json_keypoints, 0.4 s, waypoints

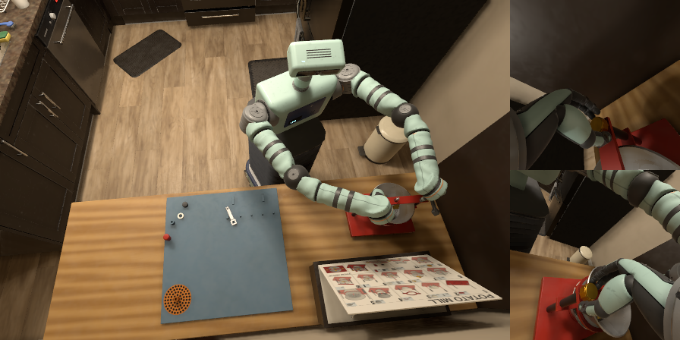R 565 17 210, 0 1 -100, -42 91 1, 33, tips 13 16 105, 18 63 106, 3 62 105. L 656 224 211, 0 0 -100, -12 -99 0, 34, tips 12 -16 105, 17 -62 106, 3 -62 105. Base. Camera 665 -517 1207, -38 19 -90, 46 89 -1
{"right": {"points": [565.2, 16.0, 330.1, 576.5, -7.4, 210.0, 553.9, 40.9, 210.3], "thumb": [12.9, 16.3, 104.6], "index": [18.1, 62.6, 105.7], "middle": [3.4, 62.0, 105.0]}, "left": {"points": [656.0, 223.6, 331.3, 653.2, 196.9, 211.3, 659.5, 250.2, 211.3], "thumb": [12.3, -15.9, 104.5], "index": [17.5, -62.1, 105.6], "middle": [3.4, -62.4, 105.2]}, "base": [0.0, 0.0, 0.000]}

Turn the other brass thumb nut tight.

{"right": {"points": [565.4, 15.8, 330.3, 574.2, -4.1, 210.2, 556.3, 37.0, 210.4], "thumb": [12.9, 22.3, 104.6], "index": [18.1, 56.6, 105.7], "middle": [3.4, 57.0, 105.0]}, "left": {"points": [657.1, 223.6, 330.1, 653.8, 200.7, 210.1, 660.5, 246.5, 210.1], "thumb": [12.3, -20.9, 104.5], "index": [17.5, -56.1, 105.6], "middle": [3.4, -57.3, 105.2]}, "base": [0.0, 0.1, 0.000]}
